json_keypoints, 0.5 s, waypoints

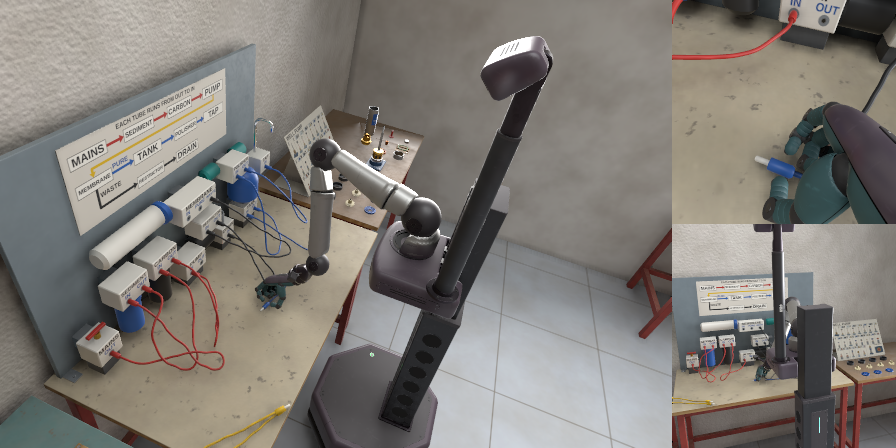R 454 172 13, 7 44 -89, 99 -15 0, 13, tips 18 27 107, 18 67 108, 6 44 74, -10 40 66, -21 39 59. Base. Camera 44 1063 1161, 19 -76 -62, -93 -35 14
{"arm": {"points": [445.4, 119.1, 120.4, 437.2, 174.7, 13.1, 470.0, 169.7, 13.1], "thumb": [17.7, 27.1, 106.5], "index": [17.7, 66.9, 107.6], "middle": [6.4, 43.6, 74.3], "ring": [-10.1, 40.1, 65.9], "little": [-21.4, 39.2, 59.3]}, "base": [0.0, 0.0, 0.000]}

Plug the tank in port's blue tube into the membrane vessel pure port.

{"arm": {"points": [446.2, 120.9, 101.4, 437.7, 175.5, -6.4, 470.5, 170.6, -6.4], "thumb": [17.6, 27.2, 106.5], "index": [17.8, 66.8, 107.6], "middle": [6.4, 43.7, 74.8], "ring": [-10.1, 39.7, 65.7], "little": [-21.1, 39.2, 59.3]}, "base": [-0.1, 0.0, 0.000]}
